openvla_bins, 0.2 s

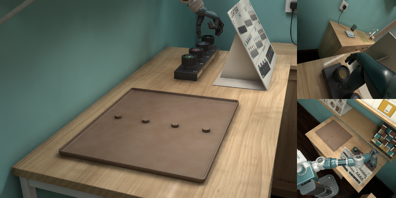R 268 -290 1669, 8 91 40, 96 -18 23, 72, tips 15 3 124, 24 90 125, 7 91 125, -10 40 66, -21 39 59. Base. Camera 494, -3 -92 -39

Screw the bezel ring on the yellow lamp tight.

137 122 128 131 132 118 192 128 128 128 128 128 128 128 128 128 128 128 128 128 128 128 128 128 128
